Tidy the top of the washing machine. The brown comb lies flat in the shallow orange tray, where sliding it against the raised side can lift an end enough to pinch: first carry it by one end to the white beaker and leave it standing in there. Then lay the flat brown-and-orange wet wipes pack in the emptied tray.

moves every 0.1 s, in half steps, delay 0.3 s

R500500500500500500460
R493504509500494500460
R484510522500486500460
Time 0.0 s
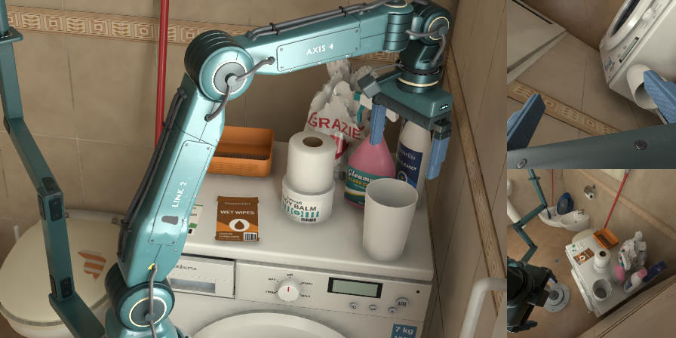C533 R562654492500600500439500579110

R472518541500476498500
R460524554500466498472
R453528563500460498500
R451530567500458498500
R451532569500458498500
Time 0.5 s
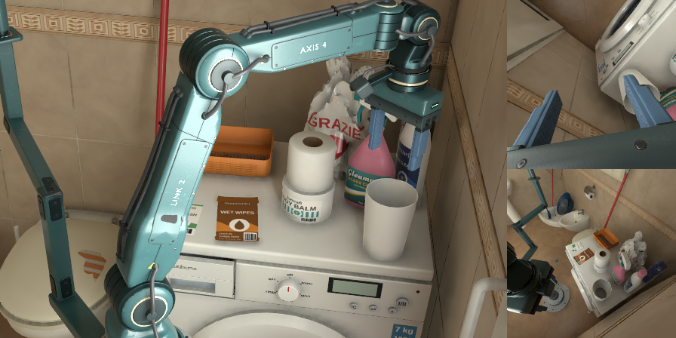C533 R558657497501600500431500572067

R453530567500458498500
R453530565500458498500
R453528565500458498500
R453530565500458498500
R455530568500458496500
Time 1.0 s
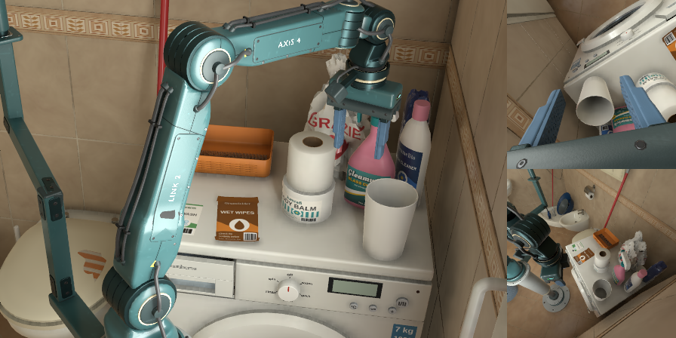C533 R547664513502600500410502543062

R453532565500460496500
R453532567500460496500
R453532565500460498500
R453532567498458498500
R453532567498458496500
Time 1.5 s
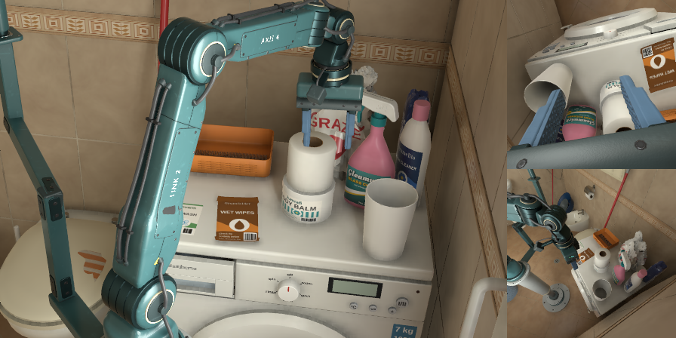C533 R535672530505600501401505510062

R452532571498458496500
R450532571500458496500
R450534571498458496500
R448534571498458496500
R448534573498458496500
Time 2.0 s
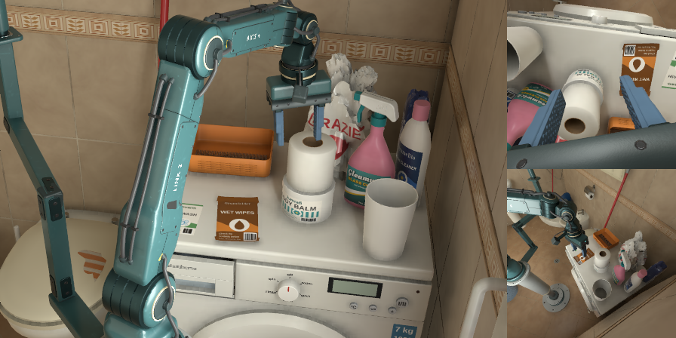C533 R524679546508600502403508475062

R448536573500458496500
R448538575500460496500
R448538577498460496500
R445538581499460494500
R443540583499458494500
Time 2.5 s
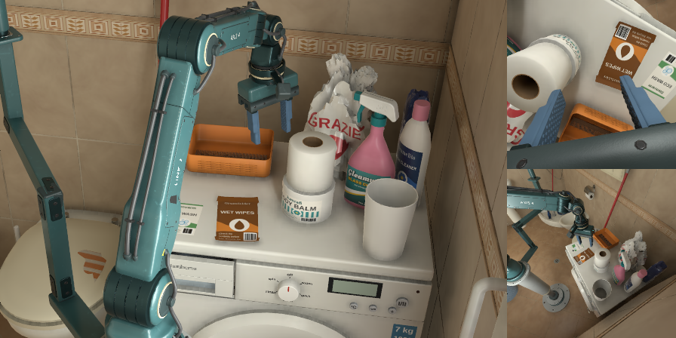C533 R512688564510599504418511443062

R443542583499458494500
R443544583498458496500
R439546586500460496500
R436548590500460496500
R436548592500460496500
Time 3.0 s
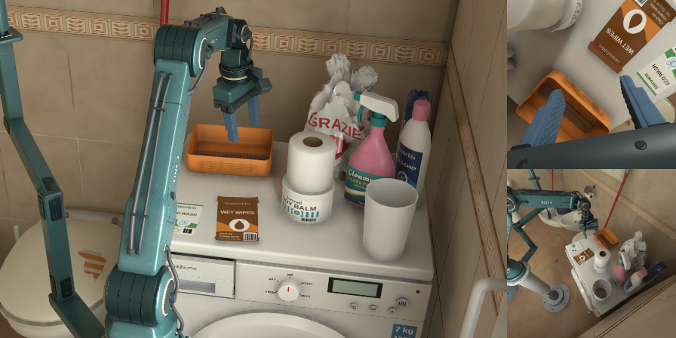C533 R499697581513599506440512421062

R438550590498460498500
R438552590500462498500
R443554585500466500500
R452550573502472500500
R466546553502480500500
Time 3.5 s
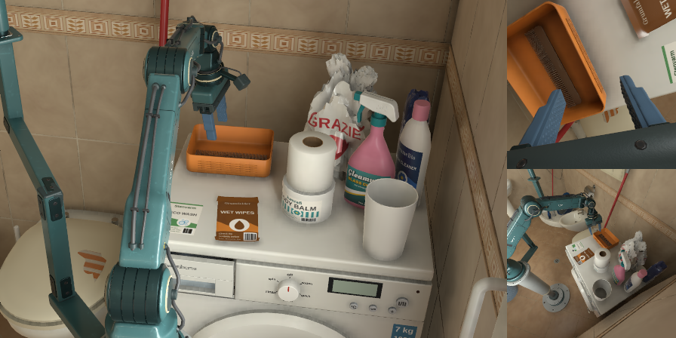C533 R483709605513599509474512404062

R483542530502490500500
R495530514500496500500
hold
hold
hold
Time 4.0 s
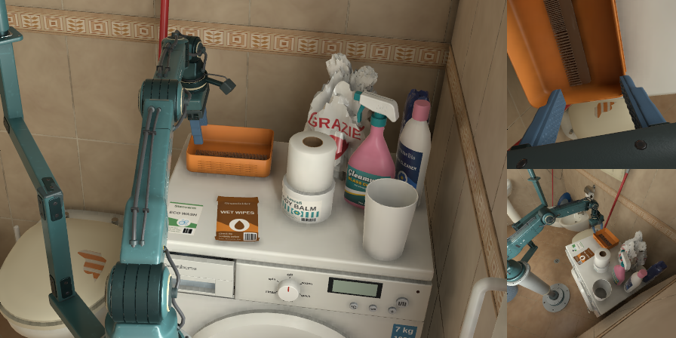C533 R474721618512599512492513401062

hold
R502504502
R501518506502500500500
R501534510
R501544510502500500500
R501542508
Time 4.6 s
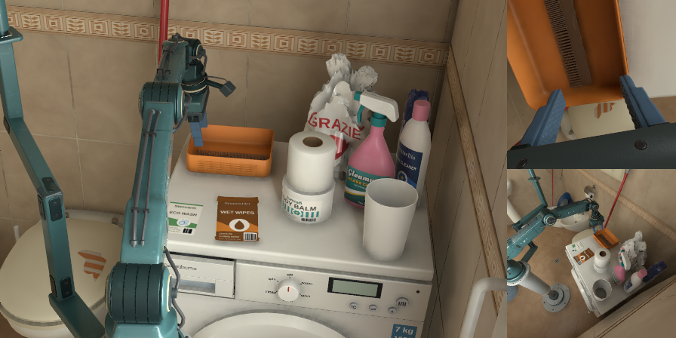C533 R474722619512599512492513401062

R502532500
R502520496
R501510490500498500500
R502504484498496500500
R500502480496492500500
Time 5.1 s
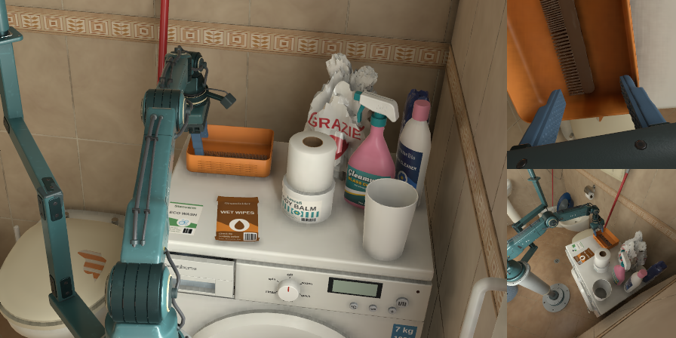C533 R475731621512598513492514401062

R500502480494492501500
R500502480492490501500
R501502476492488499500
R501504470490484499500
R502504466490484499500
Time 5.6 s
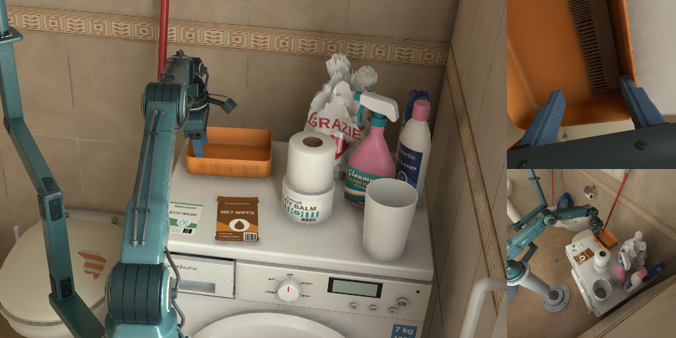C533 R475732617511599511496512401062

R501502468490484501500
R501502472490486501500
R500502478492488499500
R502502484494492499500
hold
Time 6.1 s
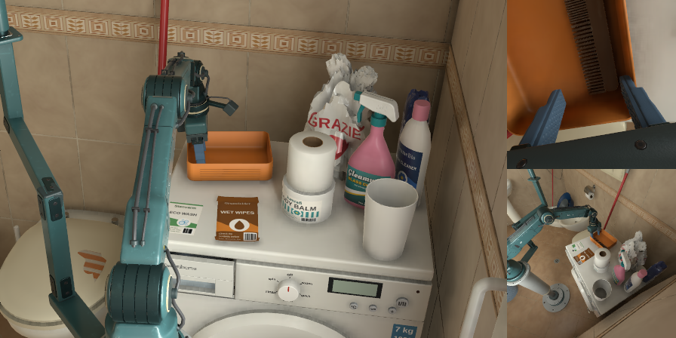C533 R475733610510599505508504400062

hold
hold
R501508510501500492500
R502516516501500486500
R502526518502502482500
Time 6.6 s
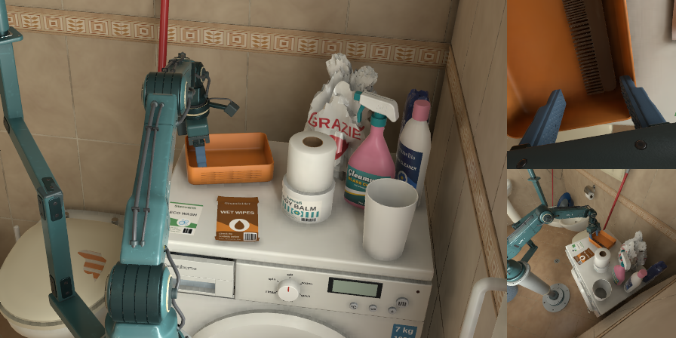C533 R475733607510599502514500401062

R503526512503502486500
R501518506503500490500
R502508502500500496500
R500502500
hold
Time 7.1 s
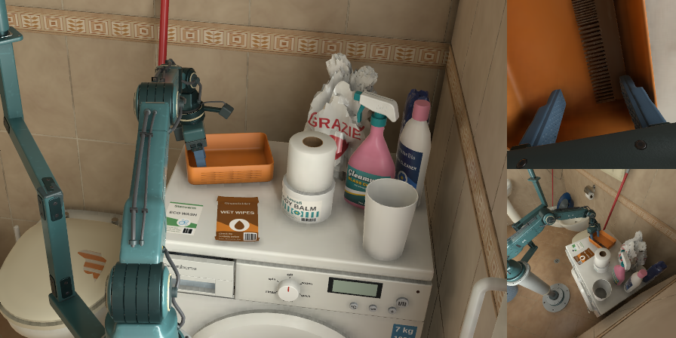C533 R476738610520598503513500401062

hold
R500502500
R502504500
R502508500
R502510500
R502512500
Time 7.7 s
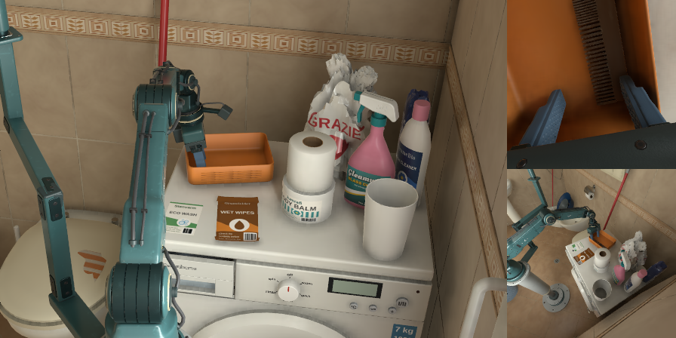C533 R476738610521598503513500401062

R500500500
hold
hold
hold
hold
hold
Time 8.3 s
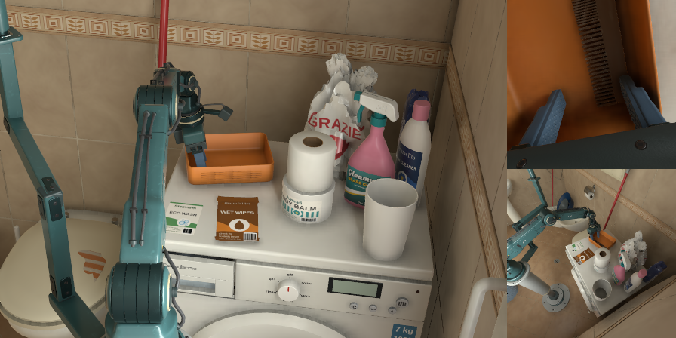C533 R476739610521598502513500401062

hold
R500502500
hold
R499504508
R499504514
R498504520
R498504520
R498504520
R498504518
R499504514
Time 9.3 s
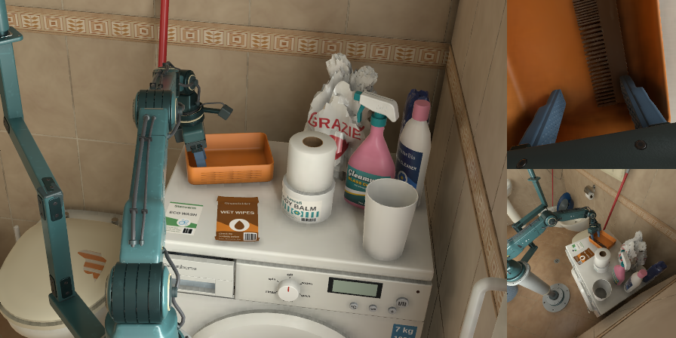C533 R476739612521598502513500401062

hold
hold
hold
R500498498502500500494
R501492490
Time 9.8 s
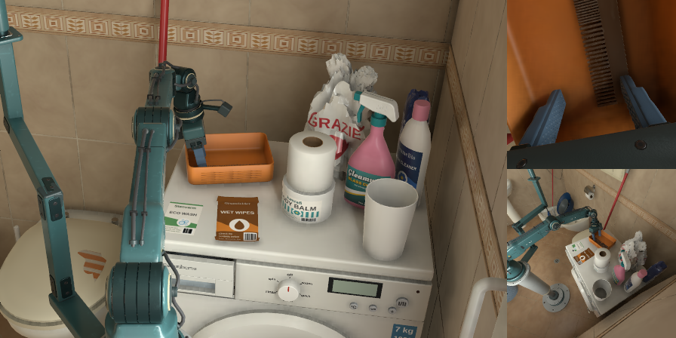C533 R476739615521598502513500401062

R502492480
R501494476
R501498476
R498500482500498500500
hold
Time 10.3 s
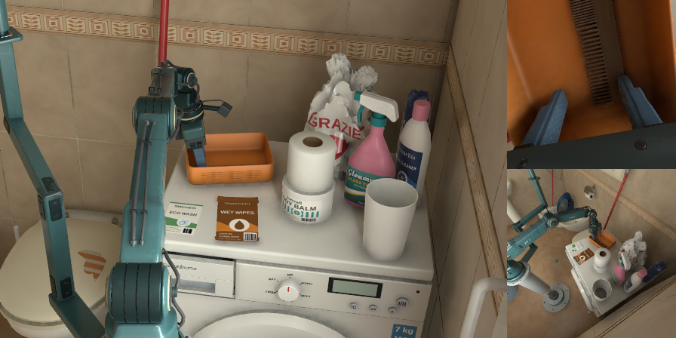C533 R476738613521598503513500401056

hold
R500498500
hold
hold
R502502500
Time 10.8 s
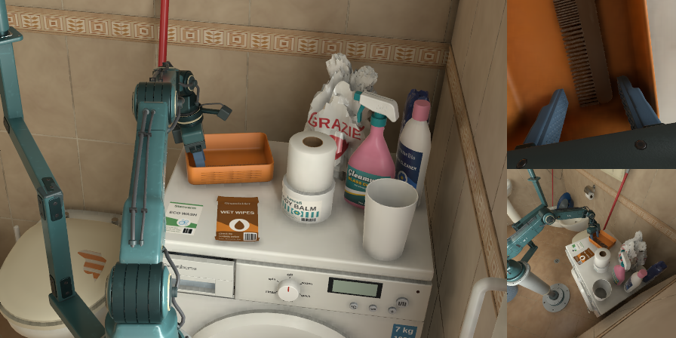C533 R475738610521598503514500401056

R502506500
R502510500
R502512500
R502512500
R504512500
R500500500
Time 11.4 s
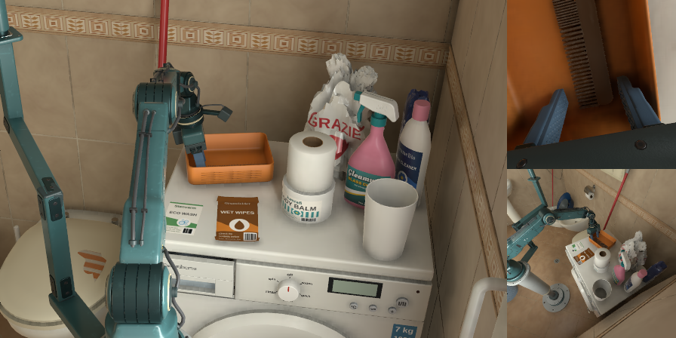C533 R476739610521598503514500401056

hold
hold
hold
hold
hold
R500500500500500500475
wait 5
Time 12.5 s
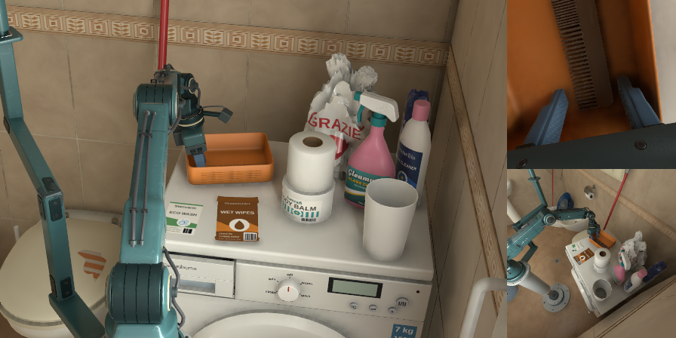C533 R476740610521598503514500401056

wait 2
R500476500
R502446498500502502500
R504412500506508503500
R508394501512514503500
R516384504518522502500
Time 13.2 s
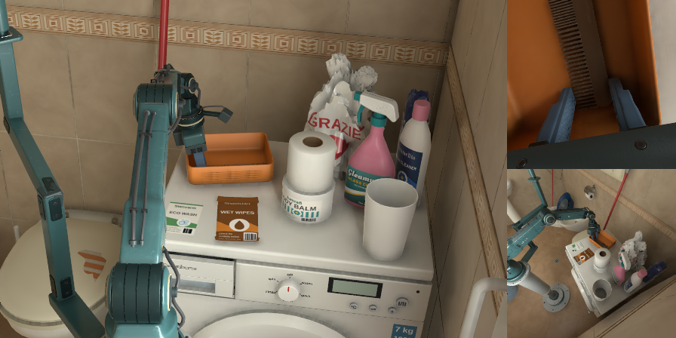C533 R476739609521598503514500401039

R528386503520528504500
R538392500522534504500
R547398495524534504500
R551406489524534504500
R556412486524534504500
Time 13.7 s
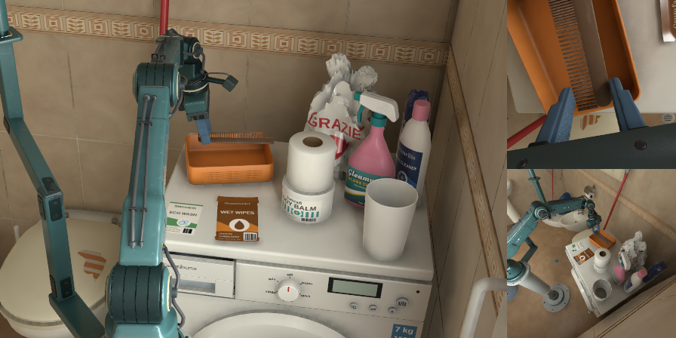C533 R479715610519598511500511401039

R560420480524534504500
R563426476524534502500
R563434472522534502500
R566438469522536502500
R566446465522534502500
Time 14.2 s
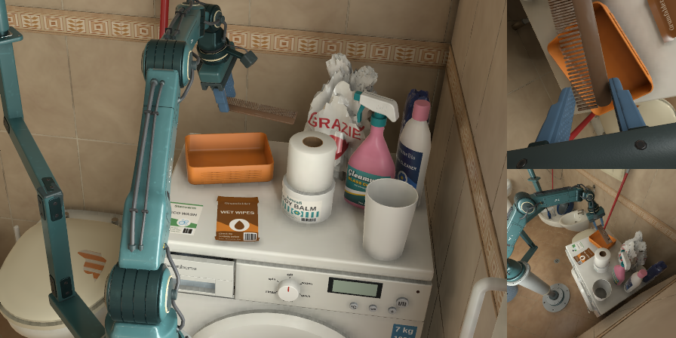C533 R492692607521595524472529409039

R566452463524534502500
R564458462524534504500
R566462461524534504500
R564466460524534504500
R565470458524532504500
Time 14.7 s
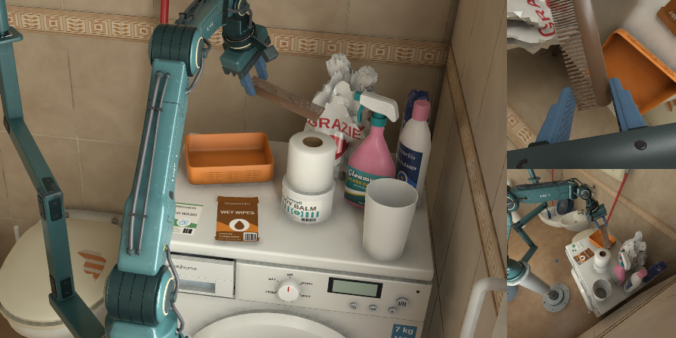C533 R507678600527590535447544428039

R563472458526532505500
R563476456526532505500
R561480458525532507500
R561484458525532507500
R561484458525532507500
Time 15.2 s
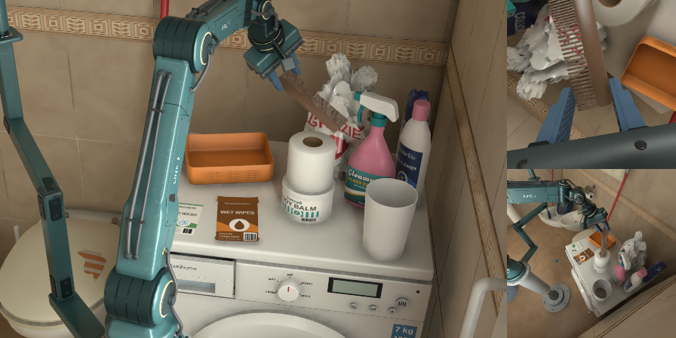C533 R523670590535583544428554456039

R561486458527532507500
R559488458527530507500
R557492460527530507500
R555492459527528507500
R554494461529528509500
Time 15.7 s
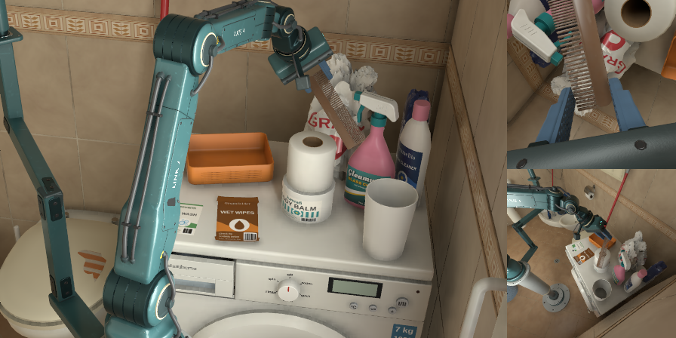C533 R538665580543574551418556489039

R555494459529528509500
R556496462529528509500
R554498461529528509500
R554500463531526509500
R552498463531526509500
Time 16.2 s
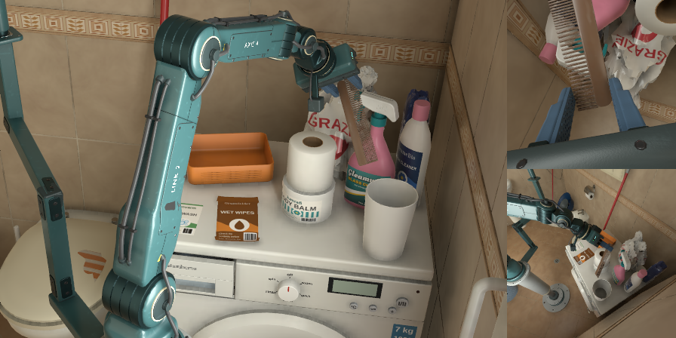C533 R551664570552564556415548522039

R552498463531526509500
R550500463531524509500
R550502465533522510500
R550502465533522508500
R550502465533522510500
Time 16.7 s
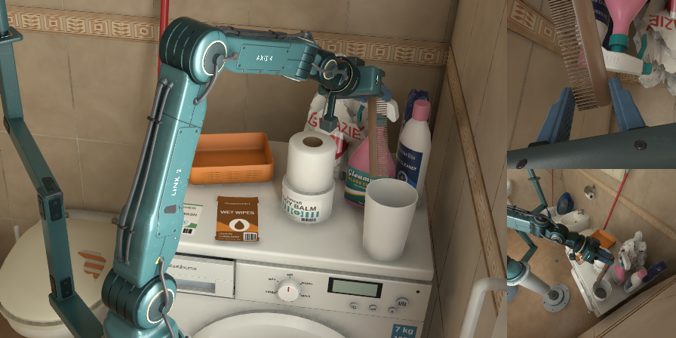C533 R564663561560554559420532551039

R543502470529520507500
R537504474525516507500
R528504481519512506500
R522502484516510504500
R511500493508506503500
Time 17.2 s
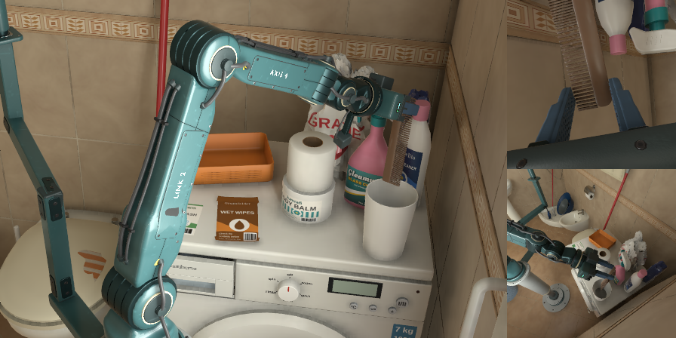C533 R576663552567542561430510571039

hold
hold
hold
R500522500
R500548500
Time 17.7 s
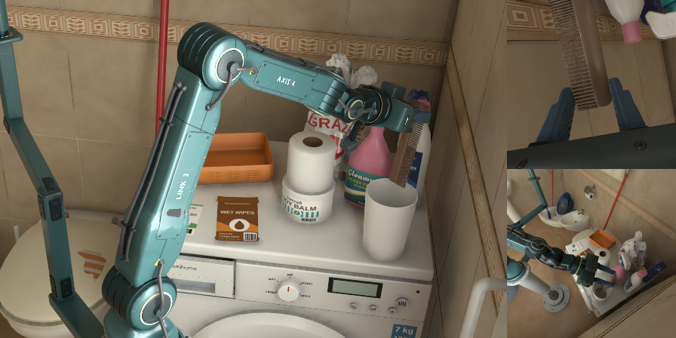C533 R580664549570538560435500576039

R500582500
R500596502
R500606502
R500606502
R500594500
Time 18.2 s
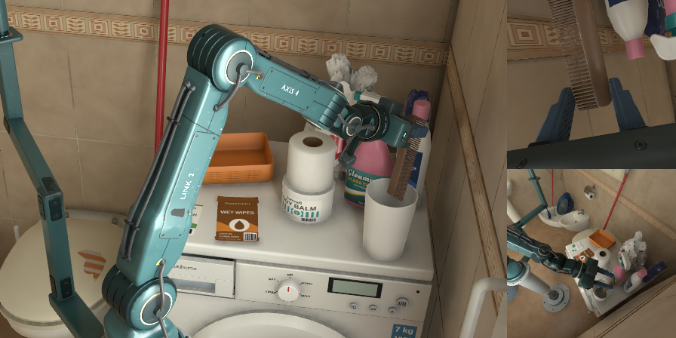C533 R580674549570538560435500576039

R500580500
R500560500
R500546500
R500528500
R500518500
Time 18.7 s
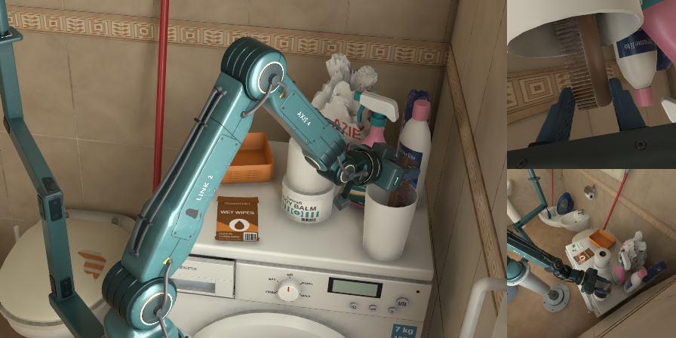C533 R580697550570538560435500576039

R500508500
hold
hold
R500502500500500500517
hold
